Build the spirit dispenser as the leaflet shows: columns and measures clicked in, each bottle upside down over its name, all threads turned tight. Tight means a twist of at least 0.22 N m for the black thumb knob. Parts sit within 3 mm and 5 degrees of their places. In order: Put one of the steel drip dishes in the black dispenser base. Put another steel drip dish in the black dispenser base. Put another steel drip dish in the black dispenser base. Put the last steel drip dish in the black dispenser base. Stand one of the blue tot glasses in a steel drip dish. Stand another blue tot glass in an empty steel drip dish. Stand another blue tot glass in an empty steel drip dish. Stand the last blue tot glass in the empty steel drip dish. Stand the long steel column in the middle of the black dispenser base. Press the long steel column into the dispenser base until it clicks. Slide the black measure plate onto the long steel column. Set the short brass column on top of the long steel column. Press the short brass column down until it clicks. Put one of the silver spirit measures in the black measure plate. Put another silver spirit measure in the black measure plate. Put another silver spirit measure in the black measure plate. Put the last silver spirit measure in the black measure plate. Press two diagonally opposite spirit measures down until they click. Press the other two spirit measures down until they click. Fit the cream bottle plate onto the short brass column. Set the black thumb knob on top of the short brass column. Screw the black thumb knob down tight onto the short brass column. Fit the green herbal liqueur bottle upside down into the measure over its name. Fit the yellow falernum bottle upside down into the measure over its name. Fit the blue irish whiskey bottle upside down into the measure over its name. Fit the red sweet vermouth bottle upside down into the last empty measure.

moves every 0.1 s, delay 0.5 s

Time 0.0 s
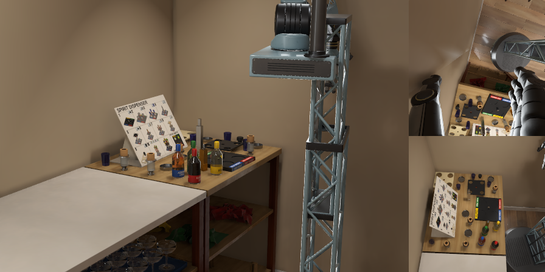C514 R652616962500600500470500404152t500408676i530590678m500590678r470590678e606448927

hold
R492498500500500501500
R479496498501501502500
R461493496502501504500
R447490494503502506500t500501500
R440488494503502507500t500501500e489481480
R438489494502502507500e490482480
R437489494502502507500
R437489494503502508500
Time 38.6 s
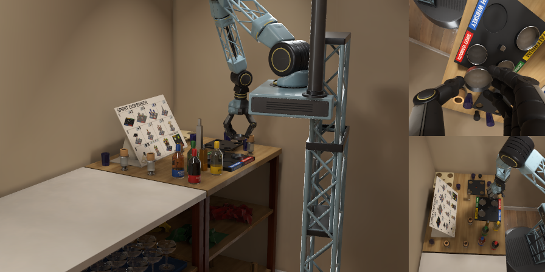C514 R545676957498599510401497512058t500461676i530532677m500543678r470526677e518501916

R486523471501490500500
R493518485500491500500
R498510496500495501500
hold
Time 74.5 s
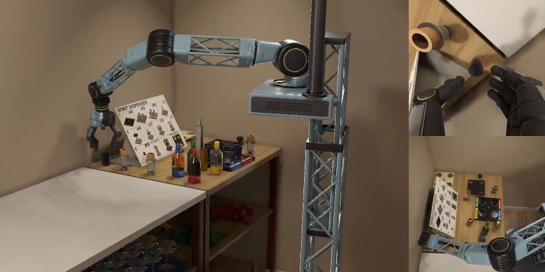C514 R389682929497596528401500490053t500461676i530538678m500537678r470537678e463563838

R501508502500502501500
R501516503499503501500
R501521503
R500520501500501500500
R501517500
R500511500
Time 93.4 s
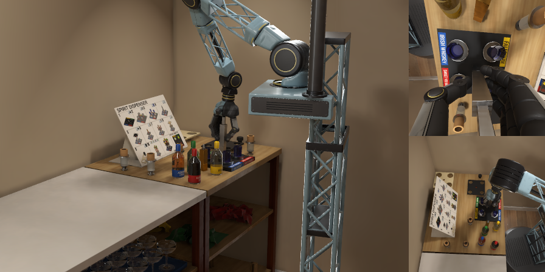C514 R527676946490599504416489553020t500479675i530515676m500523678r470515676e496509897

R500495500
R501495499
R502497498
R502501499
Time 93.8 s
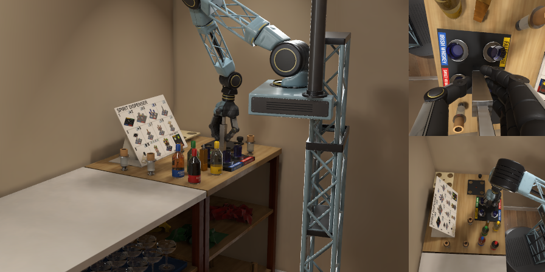C514 R527676946490599504416489553020t500480675i530515676m500523678r470515676e496509897

R501504500
R500505500
R500503500
R500502499
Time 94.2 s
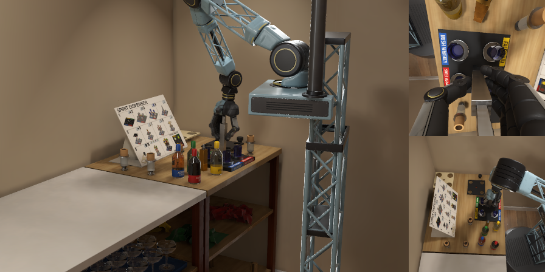C514 R528674946490599504416489553021t500479675i530515676m500523678r470515676e497508897

hold
hold
R500498500
R500494500
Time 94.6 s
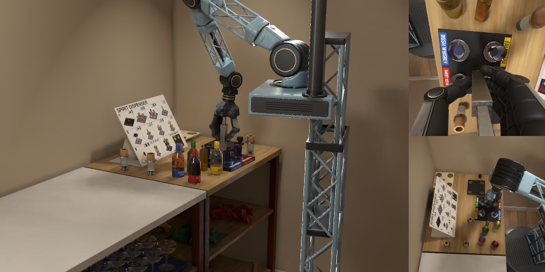C514 R528676946490599504416489553020t500479675i530515676m500523678r470515676e496509897

R500494499
R499497498
R499502498
R499505499
R500505500
R500503500
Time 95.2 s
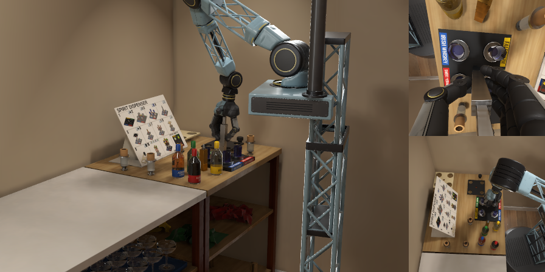C514 R528675946490599504416489553021t500479675i530515676m500523678r470515676e497508897

hold
hold
hold
R501508500
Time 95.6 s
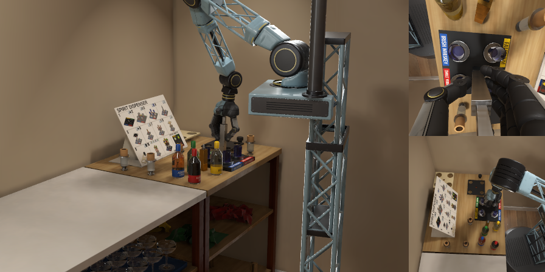C514 R527676945490599504416489553021t500479675i530515676m500523678r470515676e496509897

R501515500t500507498m500486495
R500515500501501500500
R500509500
R501504499
hold
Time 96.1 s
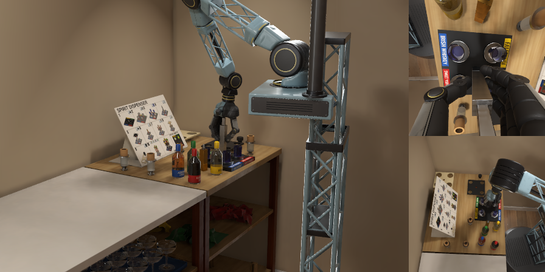C514 R527676945490599504416489553021t500479675i530515676m500523678r470515676e496510898

R500501500
hold
Rt500505499m500489496
Rt500502500m500496499
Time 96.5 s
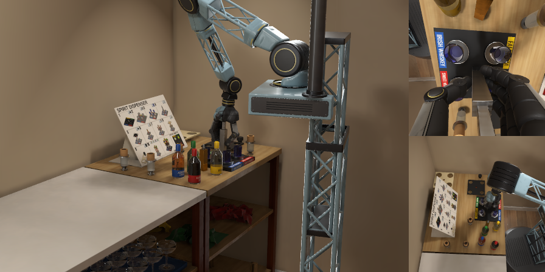C514 R528682945490599505416489554020t500479675i530515676m500523678r470515676e494514899

Rt500499500m500501500
Ri500501500r500501500
Rt500499500i500502500r500502500
R500500500t500499500m500500499
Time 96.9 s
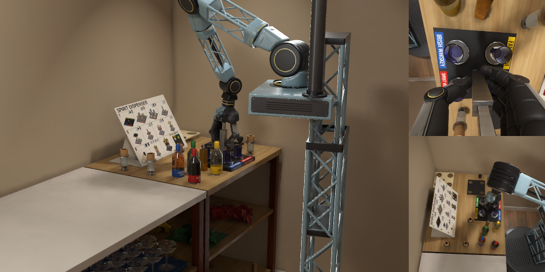C514 R528682945490599505416489554020t500479675i530515676m500523678r470515676e494514899

Rt500496499i500504500m500502499r500504500
Rt500492500i500508501m500506500r500508501
Rt500493500i500509501m500505499r500508501
Rm500503500r500507502
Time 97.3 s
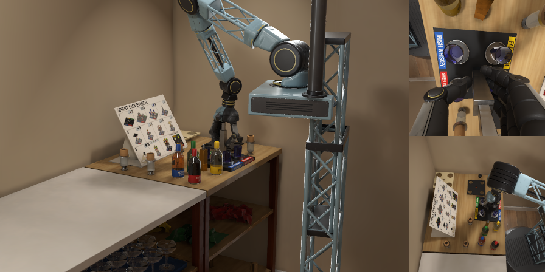C514 R528682945490599505416489554024t500478676i530516676m500526679r470516676e494514899

Ri500505501m500499500
R500504500m500498500r500503501
R500508500m500497500
R499510500
R499508500
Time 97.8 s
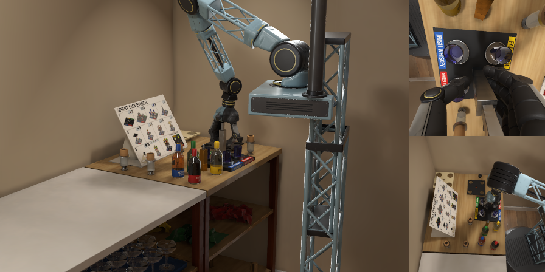C514 R528682945490599505416489554035t500472675i530524677m500530678r470524677e494514899

R500507500
R500506500
R499507500
R499509500
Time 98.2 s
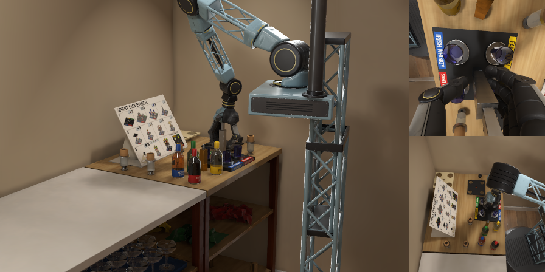C514 R527684945490599505416489554035t500471676i530527678m500529678r470527678e493517900

R499510500499500499500
R499511500
R498512500
R499513499
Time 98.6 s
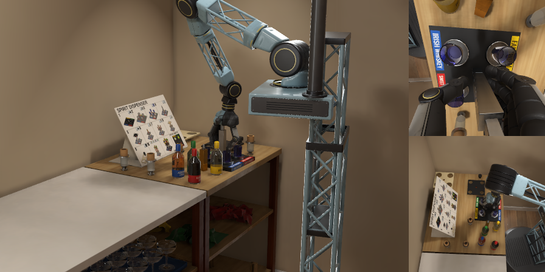C514 R527687945490599505416489554034t500470676i530527678m500528678r470527678e493519901

R498512500
hold
hold
R499497501t500496500i500504500m500504500r500504500
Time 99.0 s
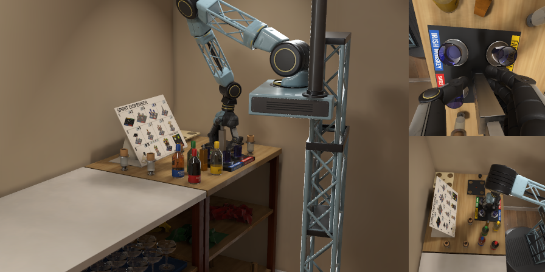C514 R527687946490599505416489554034t500470676i530527678m500528678r470527678e493519902

R498491500t500493500i500508500m500508500r500508500
R497480500t500490500i500510500m500512500r500510500
R496469499m500508500
R493461498m500504500
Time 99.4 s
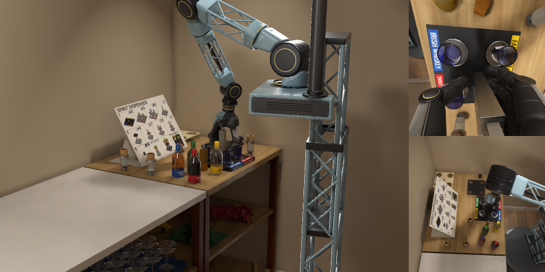C514 R527688946489599505417488554034t500470676i530527678m500528678r470527678e492520902

R489463498
R485474498499503499500m500499500
R483488497498507498500
R480501496497512496500e481508478
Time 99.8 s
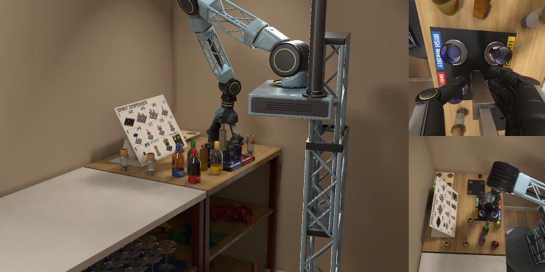C514 R526680946490599504416489554052t500462676i530536678m500538678r470536678e496511899

R476508495497516495500e472520473
R473515494497518495500e470527475
R473520493497517496500
R479519495498513497500
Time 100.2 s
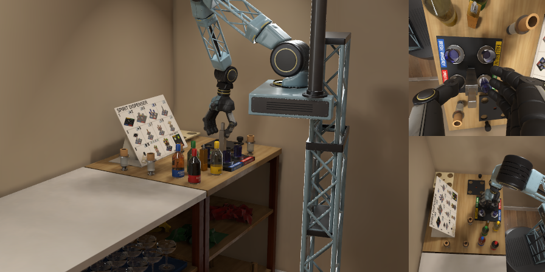C514 R521668945491600503419491558055t500460676i530538678m500538678r470538678e498501891

R485515497499508498500
R492508498500504499500
hold
hold
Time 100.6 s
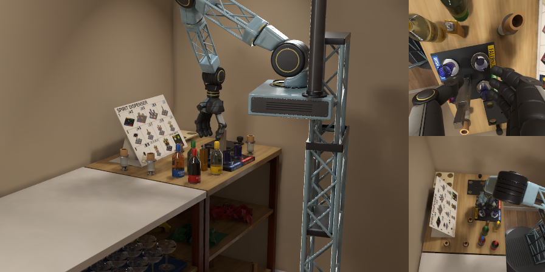C514 R512673943498600500432498574055t500459676i530538678m500538678r470538678e490507883

hold
hold
R501509500500501501500
R502518500501501502500
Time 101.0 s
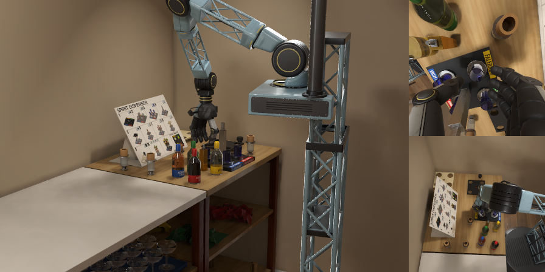C514 R506678941501600499440502580055t500459676i530538678m500538678r470538678e483515879

R502523500
R501522500
R501517500
R500512500
R500506500
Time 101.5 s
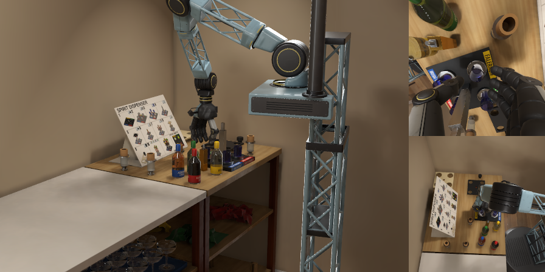C514 R506680941500600499441501581055t500459676i530538678m500538678r470538678e483517881

hold
hold
hold
Rt500503500i500497500m500496500r500496500
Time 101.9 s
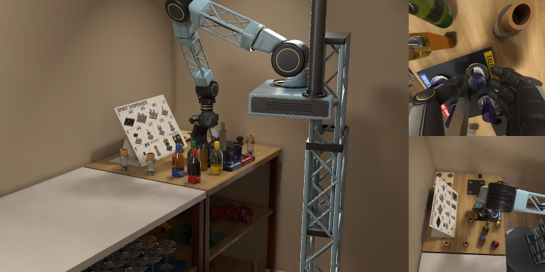C514 R507688941499600500441500581055t500459676i530538678m500538678r470538678e482523885

Rt500507500i500493500m500493500r500493500
Rt500510500i500490500m500490500r500490500
Rt500512500i500489500m500489500r500489500
Rt500511500i500495500m500495500r500495500
Rt500499500i500495500m500499500r500495500
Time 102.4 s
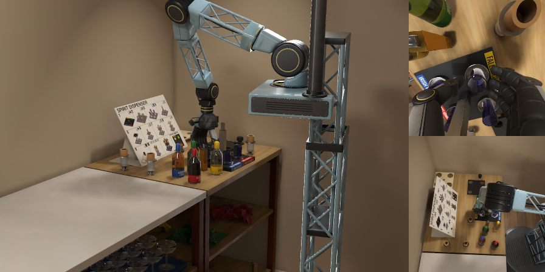C514 R507689941499600500441500581054t500460676i530538678m500538678r470538678e482523885

Rt500501500i500499500m500497499r500499500
Rt500503499m500494499r500498500
Rt500508498i500498499m500494498r500498499
Rt500509498r500497499
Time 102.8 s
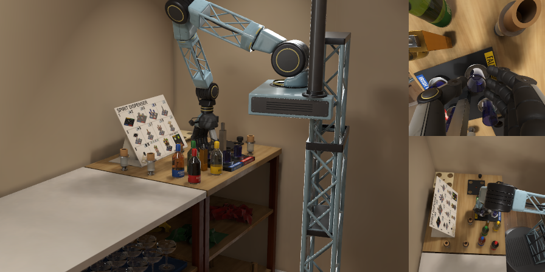C514 R507689941499600500441500581036t500469676i530527678m500528679r470527678e482523885

Ri500497499m500493498r500497499
Rm500492498
Rm500490498r500498500
hold
hold
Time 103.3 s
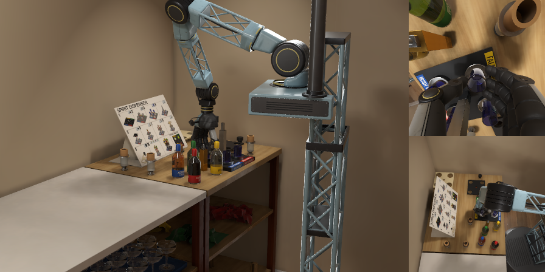C514 R507689941499600500441500581035t500470676i530525678m500528679r470524678e482523885

hold
R500498500
R500497500
R501498501
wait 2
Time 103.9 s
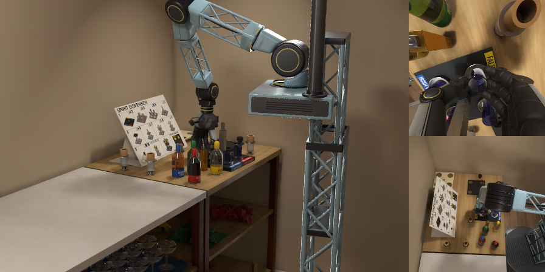C514 R507689941499600500441500581034t500472676i530522677m500529679r470521677e482523885

R500501500
R501502500
R501502500
hold
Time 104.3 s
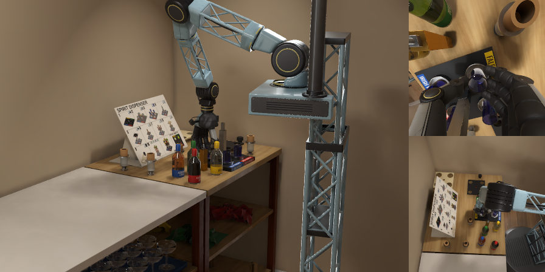C514 R507689941499600500441500581034t500472676i530522677m500529679r470521677e482523885

hold
hold
hold
hold
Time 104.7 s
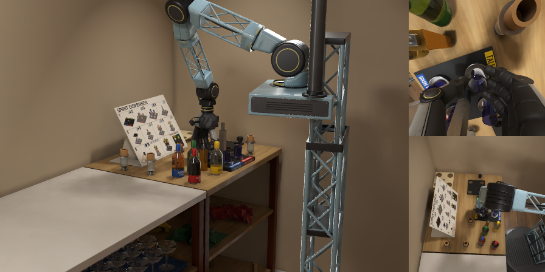C514 R507689941499600500441500581034t500472676i530522677m500529679r470521677e482523885

Rt500503499m500495499
Rt500500499m500499500
Rt500499500i500501500m500501500r500501500
hold
Rt500499500i500502500m500501500r500502500
Rt500499500i500502500m500501500r500502500
Rt500495500i500506500m500505500r500506500
Rt500491500i500510501m500507500r500512501
Rt500491500i500512501m500507499r500514501
Rm500504499
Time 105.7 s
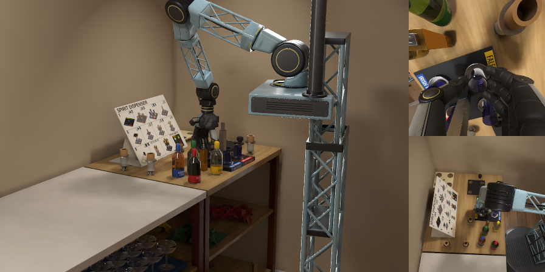C514 R507689941499600500441499581037t500470676i530523677m500531679r470521677e482523885

Rm500501499
hold
R500493500
R500480500i500501500
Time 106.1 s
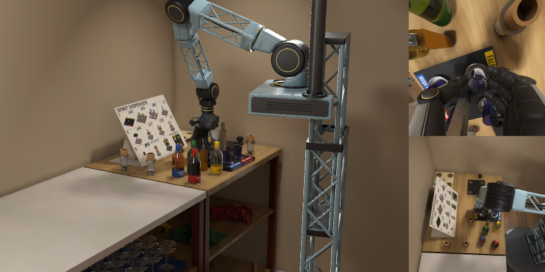C514 R507689941499600500441500581048t500465676i530530677m500536679r470529678e482523885

R500463500
R500448500
R508441502
R521441505
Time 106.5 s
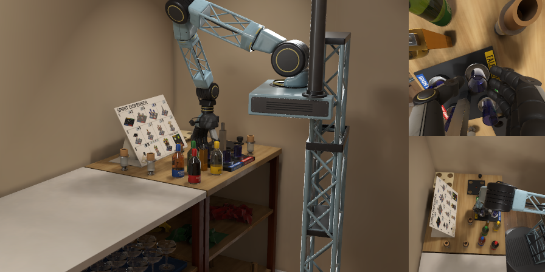C514 R507689941499600500441500581054t500460676i530537678m500538678r470537678e482523885

R537450509
R551462512
R560474514e527478523
R563482515e528483530
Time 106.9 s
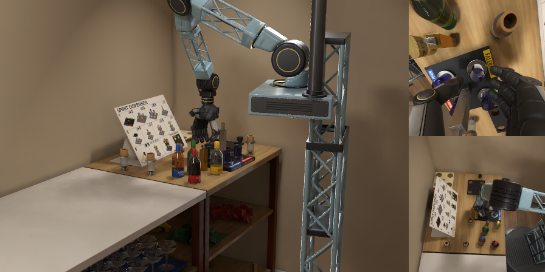C514 R507672942498600500441499581054t500460676i530537678m500538678r470537678e487507877

R554502512499499499500
R536532507
R518554504
R506558502
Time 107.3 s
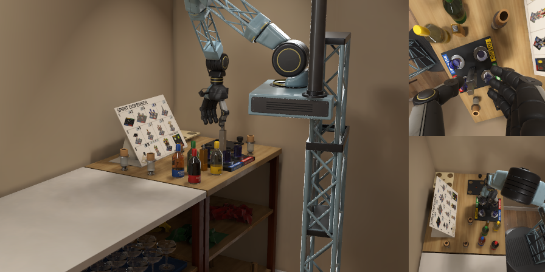C514 R521655945498600500441499581054t500460676i530537678m500538678r470537678e495496877

R502548499
R500534498
R499520499
R500508500
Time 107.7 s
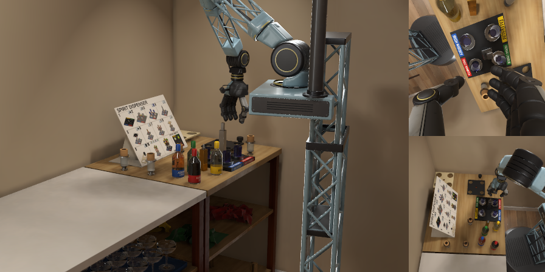C514 R543659949499600499440500580054t500460676i530537678m500538678r470537678e503500897

hold
hold
hold
hold
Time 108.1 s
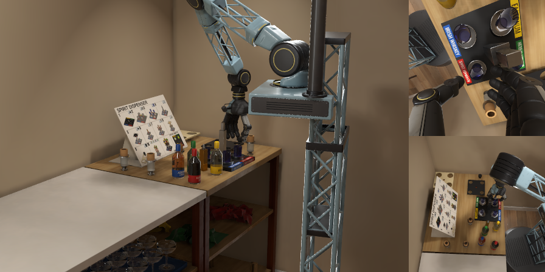C514 R544677950499600499440500580054t500460676i530537678m500538678r470537678e500512906

R500508500500501500500
R501517500500503500500
R501523500
R501521501
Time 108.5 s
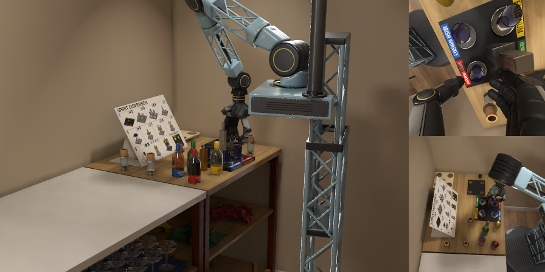C514 R544678950499600499440500580054t500460676i530537678m500538678r470537678e500512906

R501517500
R500511500
R500506500501500501500
hold
hold
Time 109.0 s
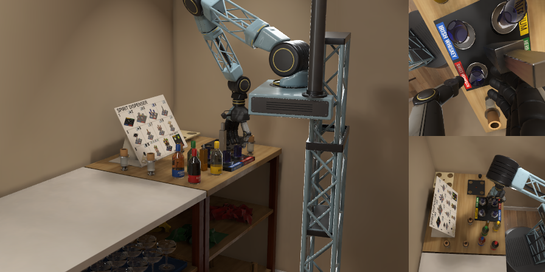C514 R544685950499600499442500582054t500460676i530537678m500538678r470537678e499519910

hold
Rt500503500i500497500m500497500r500496500
Rt500507500i500493500m500493500r500493500
Rt500510500i500490500m500490500r500490500
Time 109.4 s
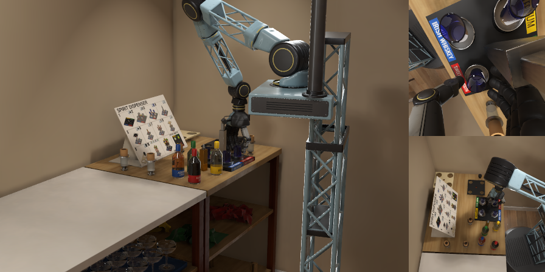C514 R545690950499600500442499582054t500460676i530537678m500538678r470537678e499522912

Rt500512500i500489500m500489500r500488500
Rt500510500i500495500m500490500r500494500
Rt500501500i500495500m500501500r500495500
Rt500502499i500501500m500498499r500499499
Rt500504498i500499499m500496498r500498499
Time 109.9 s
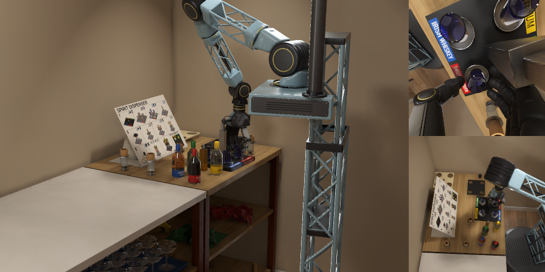C514 R545689950498600500442499582047t500463676i530533678m500534678r470533678e499522912

Rt500508498i500498499m500494499r500497499
Rt500508498m500494499
hold
Ri500498500m500492498r500498500
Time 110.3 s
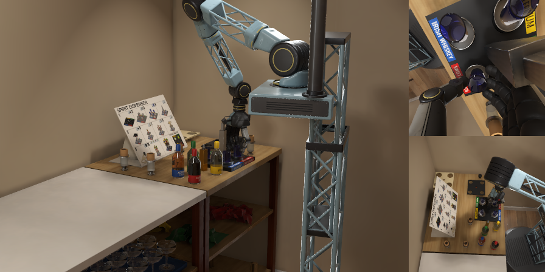C514 R545689950498600500442499582037t500469676i530525678m500530678r470524678e499522912

Rm500491498
hold
Ri500499500
hold
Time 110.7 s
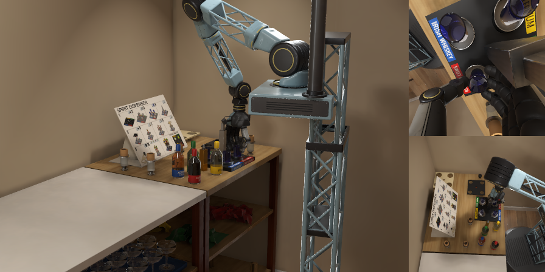C514 R545689950498600500442499582035t500472676i530524677m500531679r470522677e499522912

hold
R500498500
R501497500
R502498500
R503499499
R502501499
hold
R500502500
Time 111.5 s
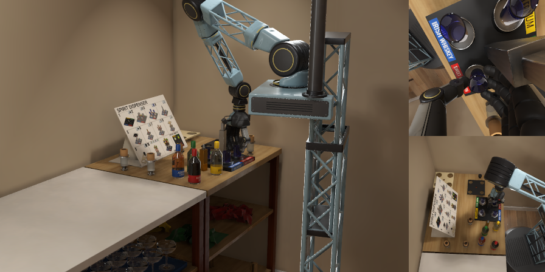C514 R545689950498600500442499582035t500472676i530522677m500530679r470520677e499522912

hold
hold
R500500500
hold
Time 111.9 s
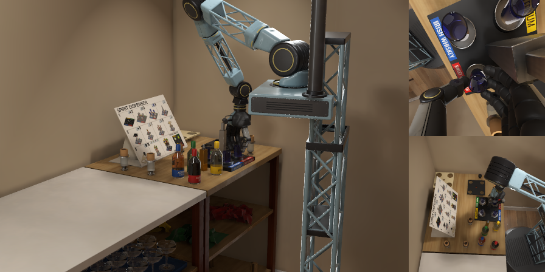C514 R545689950498600500442499582035t500472676i530522677m500530679r470520677e499522912

hold
Rt500503499m500495499
Rt500500501m500499500
Rt500499500i500501500m500501500r500501500
Rt500499500
Rt500499499i500502500m500501500r500502500
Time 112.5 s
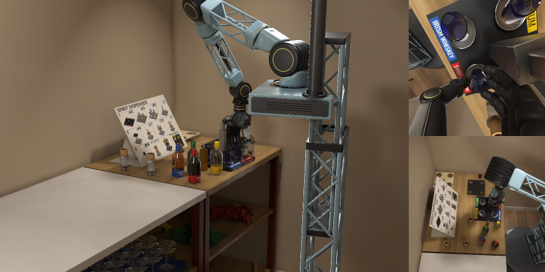C514 R545689950498600500442499582035t500472676i530522677m500530679r470520677e499522912

Ri500502500m500501500r500502500
Rt500495500i500506500m500505500r500506500
Rt500492500i500511500m500508499r500513500
Rt500492500i500511500r500513500
Ri500508501m500503500r500510501
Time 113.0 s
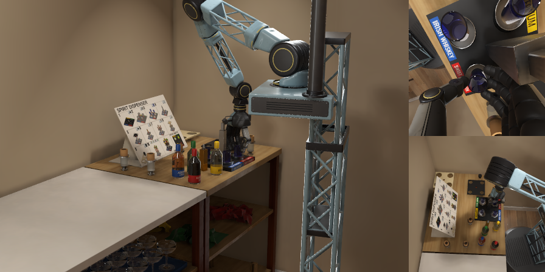C514 R545689950498600500442499582038t500470676i530522677m500532679r470521677e499522912

Rt500497500m500499500
Ri500502501m500497500
R500493500r500501500
R500480500i500501500
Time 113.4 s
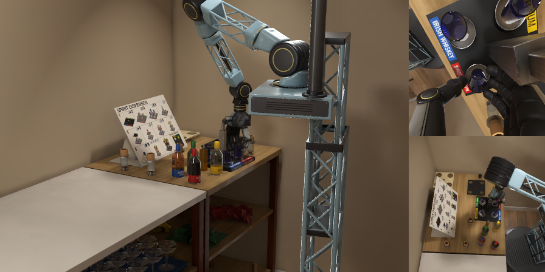C514 R545689950498600500442499582048t500465676i530530677m500537678r470529677e499522912

R500476500
R501486500
hold
hold
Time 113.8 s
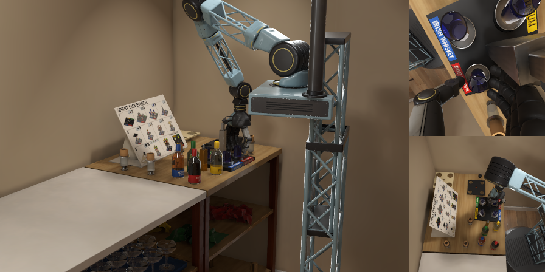C514 R545689950498600500442499582052t500462676i530536678m500537678r470536678e499521912

hold
Rt500495501i500504501m500504501r500504501
Rt500475503i500525502m500525502r500525502
Rt500446497i500546498m500546498r500546498
